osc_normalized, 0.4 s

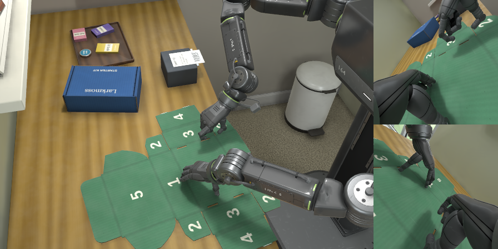R 506 -100 39, 9 5 -100, 97 23 10, 27, tips 13 11 92, 13 66 91, 5 36 62, -8 34 55, -18 33 50. L 589 37 17, 0 0 -100, -53 85 0, 81, tips 13 11 103, 18 -89 104, 3 -90 105, -11 -90 102, -24 -88 86. Base. Camera 857 609 958, -24 -63 -74, -94 34 1

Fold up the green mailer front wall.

[-0.306, 0.305, -0.003, 0.119, -0.185, 0.077, 0.31, 0.000, -0.008, -0.008, 0.000, 0.013, 0.006, -0.001, 0.000, 0.008, 0.000, 0.000, 0.008, 0.000, 0.000, 0.000, 0.002, 0.004, -0.033, 0.000, 0.000, 0.000, -1.00, 0.000, 0.000, 0.000, 0.000, 0.000, 0.000, 0.000, 0.000, 0.000, 0.000, 0.000, 0.000, 0.000, 0.000, 0.000, 0.000, 0.000, 0.000]
